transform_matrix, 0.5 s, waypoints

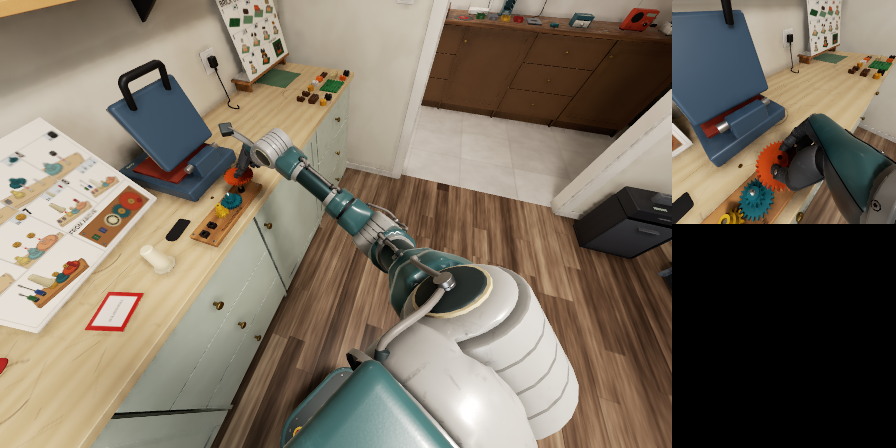R 722 -202 103, 37 53 -76, 83 -56 2, 11, tips 16 28 124, 15 62 126, 7 45 63, -10 43 56, -22 42 51. Base. Camera 110 -53 574, 45 -40 -80, -66 -75 0
matrix: 0.419 0.828 0.371 0.722 0.640 -0.560 0.526 -0.202 0.644 0.017 -0.765 0.103; gripper: 0.011; thumb: 0.016 0.028 0.124; index: 0.015 0.062 0.126; middle: 0.007 0.045 0.063; ring: -0.010 0.043 0.056; little: -0.022 0.042 0.051
base: 0.000 0.000 0.000

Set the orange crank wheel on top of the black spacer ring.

matrix: 0.418 0.829 0.372 0.731 0.641 -0.559 0.526 -0.193 0.644 0.019 -0.765 0.088; gripper: 0.000; thumb: 0.017 0.039 0.121; index: 0.017 0.052 0.123; ring: -0.011 0.044 0.055
